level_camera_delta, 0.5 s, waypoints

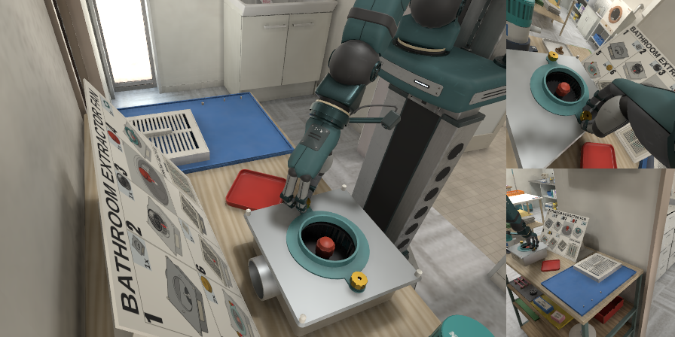R 110 397 397, 1 100 -3, -66 -2 -75, 11, tips 11 32 124, 22 59 125, 3 56 125. Base. Camera 496, 3 64 77, 100 -5 0

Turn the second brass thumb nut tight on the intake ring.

R499500502483532483489t509521493i498487495m501493497 B500500500
